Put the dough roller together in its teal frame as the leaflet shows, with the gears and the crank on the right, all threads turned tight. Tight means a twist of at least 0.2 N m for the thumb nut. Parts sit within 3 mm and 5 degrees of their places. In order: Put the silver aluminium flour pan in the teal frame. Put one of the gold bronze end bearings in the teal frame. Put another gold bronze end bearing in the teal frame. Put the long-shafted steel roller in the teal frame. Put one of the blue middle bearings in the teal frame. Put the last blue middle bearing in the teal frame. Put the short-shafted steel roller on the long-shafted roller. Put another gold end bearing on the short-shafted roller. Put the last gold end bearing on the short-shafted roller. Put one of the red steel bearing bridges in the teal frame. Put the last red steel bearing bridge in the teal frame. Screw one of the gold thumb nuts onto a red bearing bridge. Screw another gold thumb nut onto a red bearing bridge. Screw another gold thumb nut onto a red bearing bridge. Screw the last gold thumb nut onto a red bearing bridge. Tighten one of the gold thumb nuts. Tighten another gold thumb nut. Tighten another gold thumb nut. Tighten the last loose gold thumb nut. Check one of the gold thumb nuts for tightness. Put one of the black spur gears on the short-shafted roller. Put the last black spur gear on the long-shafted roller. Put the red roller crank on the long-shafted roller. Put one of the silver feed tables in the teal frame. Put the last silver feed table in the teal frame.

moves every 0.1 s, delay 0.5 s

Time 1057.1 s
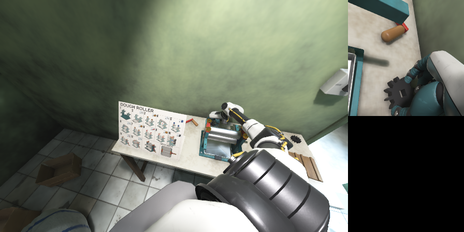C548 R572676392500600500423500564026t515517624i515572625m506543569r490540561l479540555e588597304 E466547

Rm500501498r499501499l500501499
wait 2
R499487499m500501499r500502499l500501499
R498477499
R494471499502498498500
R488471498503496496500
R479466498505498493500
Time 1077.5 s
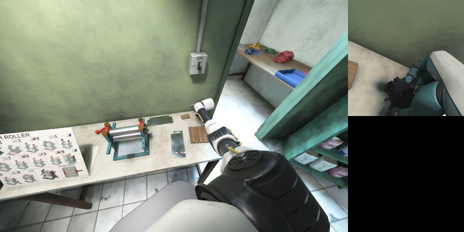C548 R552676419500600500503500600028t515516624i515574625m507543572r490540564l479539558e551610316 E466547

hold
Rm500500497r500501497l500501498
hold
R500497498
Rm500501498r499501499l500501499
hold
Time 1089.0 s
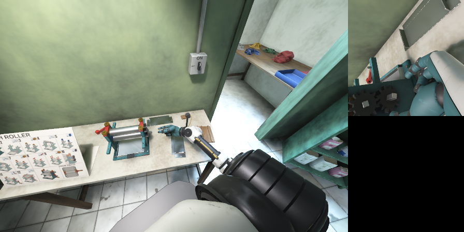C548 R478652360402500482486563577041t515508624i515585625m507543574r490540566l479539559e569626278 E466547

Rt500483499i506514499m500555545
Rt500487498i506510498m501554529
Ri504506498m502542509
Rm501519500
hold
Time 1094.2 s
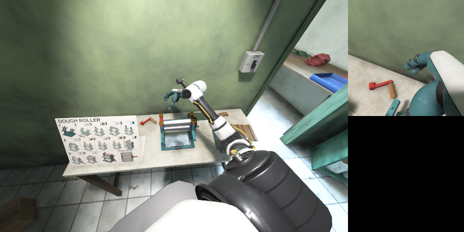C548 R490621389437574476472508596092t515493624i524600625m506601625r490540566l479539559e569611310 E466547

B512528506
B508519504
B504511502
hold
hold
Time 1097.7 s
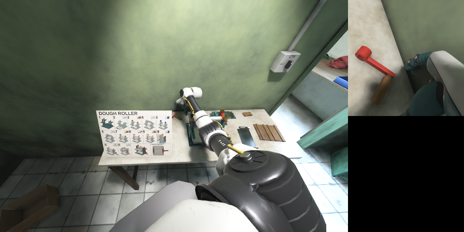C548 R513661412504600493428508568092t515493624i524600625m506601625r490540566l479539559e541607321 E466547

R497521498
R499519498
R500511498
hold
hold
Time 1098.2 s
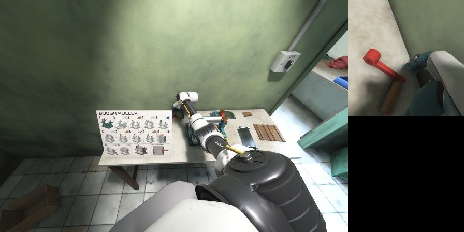C548 R508669410504600493428507569092t515493624i524600625m506601625r490540566l479539559e537609319 E466547

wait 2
Rt500512500i500488500m500488500
Rt500504501i500497501m500498500
Rt500513501i500493501m500493500r500500498l500500499
Rt501525499i499487500m500489499r500500497l501500497
Rt502535497i499481500m500483499r500500497
Ri499482500r500500497l501501497
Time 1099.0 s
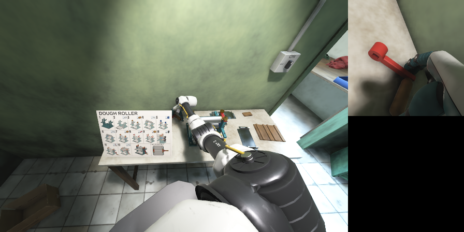C548 R507676410504600494428507569092t515493624i524600625m506601625r490540566l479539559e534608320 E466547

Rt502532496i499481499m500484498r500500497l501500497
Rr500500497
Ri499481500r500500497l500500498
Ri499482500r500501497l500500498
hold
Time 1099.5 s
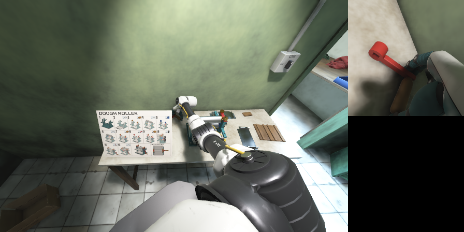C548 R507676410504600494428507569072t515505625i524592626m506593625r490540563l479539557e534608320 E466547

Rr500501498l500501498
hold
R500497499
R500496499r499501499l500501499
hold
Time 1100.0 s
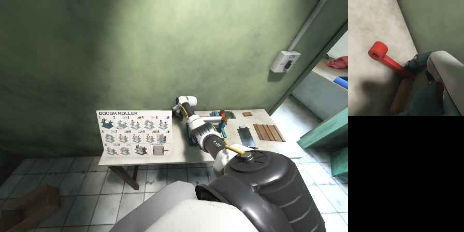C548 R507676409504600494428507569072t515504625i524591625m507592625r491540559l479539553e534608320 E466547

hold
Rm499485499r500502499l500501500
hold
R500496498
R500487498
R500477498
R501470498500501501500
R502468497499501502500
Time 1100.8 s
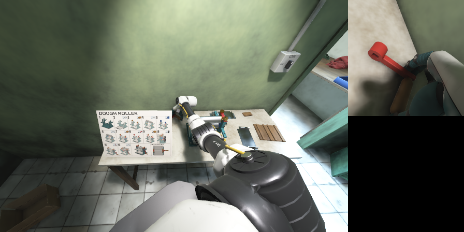C548 R507676410504600494428507569072t515504625i524591625m506592625r490542556l478541551e534608320 E466547

R505461496499500504500
R509454494498499506500
R513449491498498506500
R516447488497496506500
R518446487497494505500
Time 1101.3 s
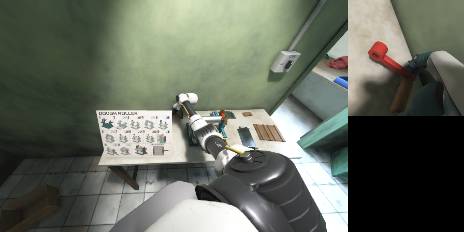C548 R508669409504600494428507569072t515505625i524592625m506592625r490543556l478542551e537610319 E466547

R519446487496492503500
R520446486496490501500
R520446485496489499500
R522450484497489498500
R522457484497490497500
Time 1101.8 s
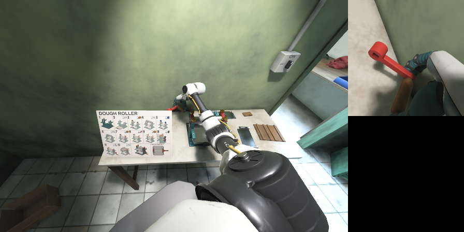C548 R512646406495599491426503567072t515505625i524592625m506592625r490543556l478542551e551608319 E466547

R515471489497493498500
hold
R500497498
hold
hold
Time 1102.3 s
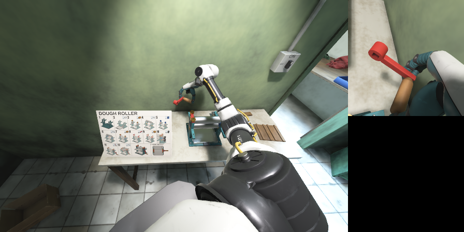C548 R523621399497599485416506553072t515505625i524592625m506592625r490543556l478542551e566596322 E466547

hold
hold
B499499501
B497496502
B494492504
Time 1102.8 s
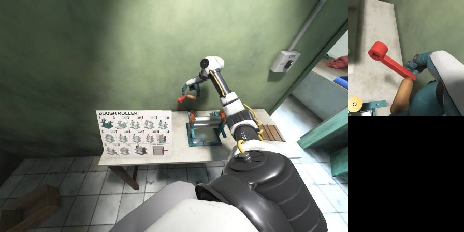C548 R527614397500598482413509548072t515505625i524592625m506592625r490543556l478542551e568592324 E466547

B491489505
B489487506
B486484508
B484481509
B482478511
B481476512
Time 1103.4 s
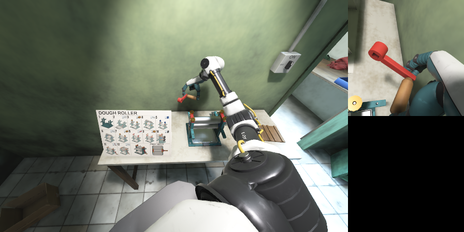C548 R527614397500598482413509548072t515505625i524592625m506592625r490543556l478542551e569592324 E466547

R500498499 B479474513
B477472513
B476471514
B474469515
B473468516
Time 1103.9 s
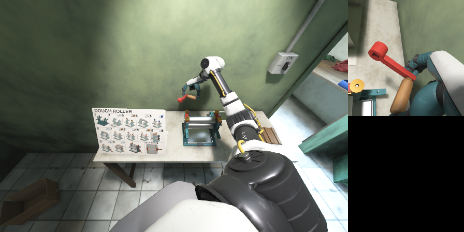C548 R527614397500598482413509548072t515505625i524592625m506592625r490543556l478542551e568592324 E466547

B473466517
B473465517
B472466516
B472466517
B472466517
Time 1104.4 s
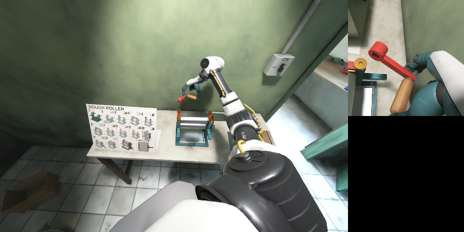C548 R527614397500598482413509548072t515505625i524592625m506592625r490543556l478542551e567592324 E466547

B472466516
B473466516
B474468516
B474469516
B476471514
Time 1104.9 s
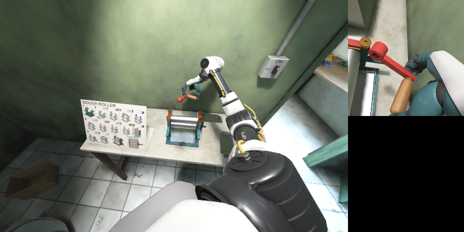C548 R527614397500598482413509548072t515505625i524592625m506592625r490543556l478542551e566592324 E466547

B478472513
Rt500532496i498482500m500485498 B479474512
B481476512
B483479511
B485482509
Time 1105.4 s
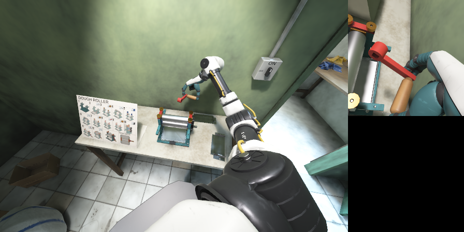C548 R527614397500598482413509548072t515505625i524592625m506592625r490543556l478542551e566592324 E466547

B487485507
Rt503532497 B489487506
B492490505
B495493504
B497496502
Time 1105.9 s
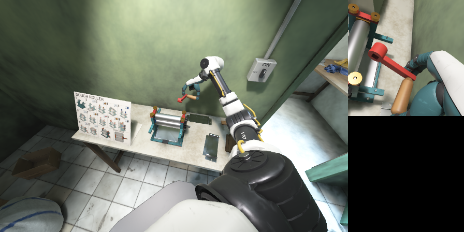C548 R527614397500598482413509548072t513504625i523591625m506592625r490543556l478542551e567592324 E466547

hold
hold
hold
hold
hold
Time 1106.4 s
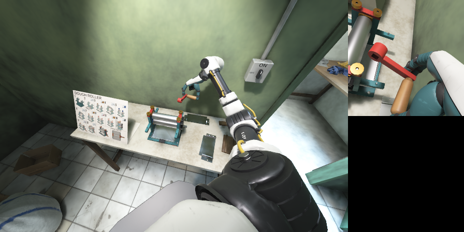C548 R526614397500598482413509548072t514504625i523591625m506591625r490543556l478542551e567592324 E466547

R514514488499495501500
R526531477498490503500
R531542473497488504500
R528545474497489504500
R520548478497490503500
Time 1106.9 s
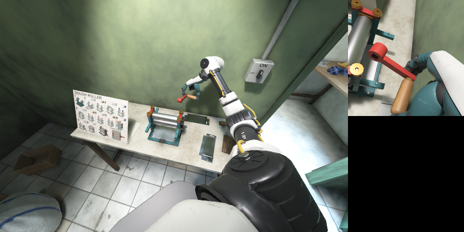C548 R527614397500598482413509548072t514504625i523591625m506591625r490543556l478542551e568592324 E466547

R515551481497492502500t503533497
R508548486497494502500
R504543490497496502500
R497534494497497501500
R493525497498499501500
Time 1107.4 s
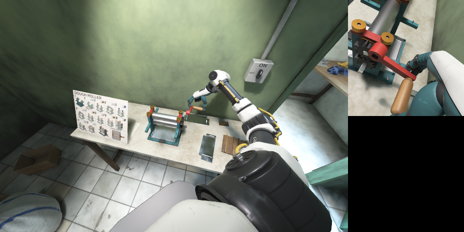C548 R539633387499598478406506532072t514504625i523591625m506591625r490543556l478542551e582590316 E466547

R494513498
hold
hold
R499497499
hold
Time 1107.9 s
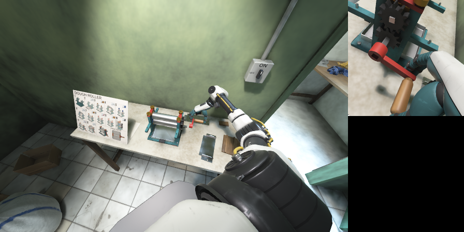C548 R541655382497596473403504524072t515504625i523591626m506591625r490543556l478542551e578598313 E466547

hold
hold
hold
R498497499500499500500
R496497499
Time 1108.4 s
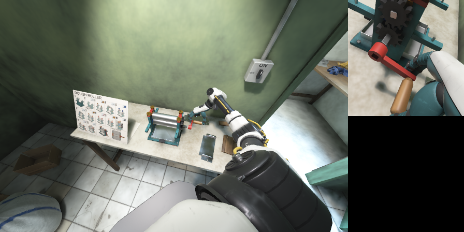C548 R540658382497596472403504524072t515504625i523591626m506591625r490543556l478542551e575601313 E466547

R494498500500499499500
R494498500
R494498500
R494497500
R494497500
R494498500
R494498500
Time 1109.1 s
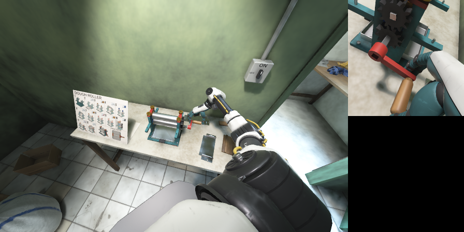C548 R539658382498596472403504523072t515504625i523591626m506591625r490543556l478542551e573601314 E466547

R494498500
R494497500
R494498500
R494498500
R495498500
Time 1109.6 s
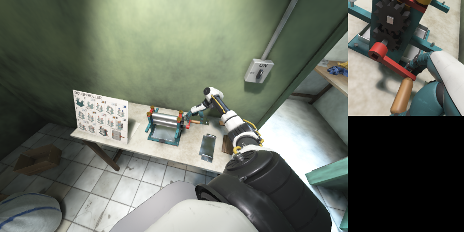C548 R536658383498596472403505523072t515504625i523591626m506591625r490543556l478542551e571602315 E466547

R497497499
hold
hold
hold
hold
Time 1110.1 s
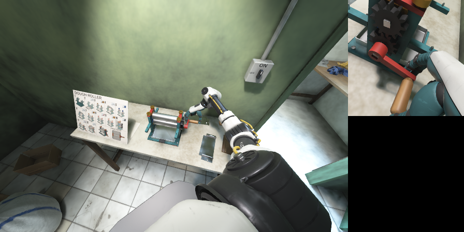C548 R534658383498596472403505523072t515504625i523591626m506591625r490543556l478542551e569603315 E466547

R499498499
R499499499
hold
R500498498
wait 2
R500499499498500501500t503527498i500485500m500488499
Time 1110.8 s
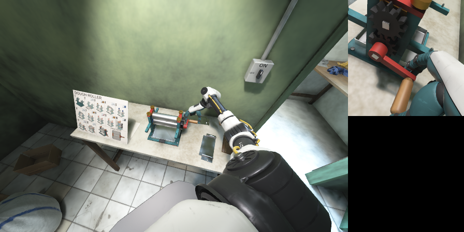C548 R533658384498596472403505523072t515504625i523591626m506591625r490543556l478542551e568603315 E466547

R499501499495500502500t502523498i500487500m500490499
R499503498494500502500t502520499i500489500m500492499
R498504497494500502500t501518500i499490501m499493500
R499504497495500501500t501517500i499491501
R499503496496500501500t501516500m500494500
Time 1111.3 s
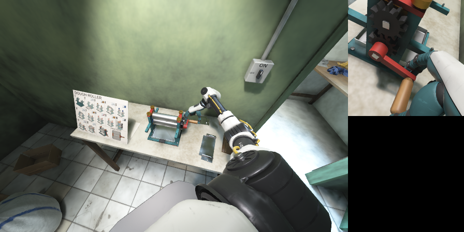C548 R533658383498596472403505523072t515504625i523591625m506591625r490543556l478542551e568604315 E466547

R499503495t501515500i500492500
R498503496499500500500t501514500i500492500
R498503495499500500500
R498503495499500500500m500495499
R499503494
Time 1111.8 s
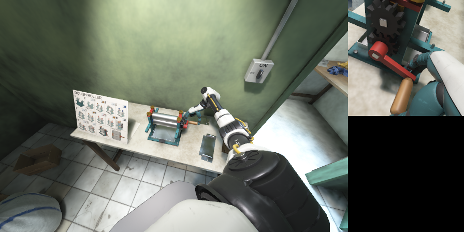C548 R533660383495593463403504522073t515503625i524591626m506592625r490543556l478542551e562603319 E466547

R499503495t502514500
R499503495499500500500i499493501
R499503494
R498502494
R498502494
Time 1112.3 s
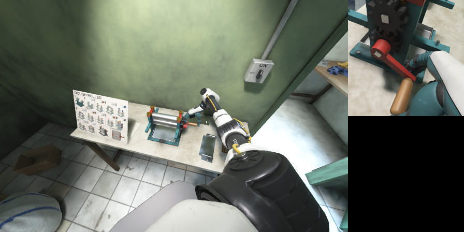C548 R532663381494592460403504522073t515503625i524591625m506592625r490543556l478542551e560603320 E466547

R498502494499500500500
R498502494
R498502494499500500500
R498502494499500500500
R498502493
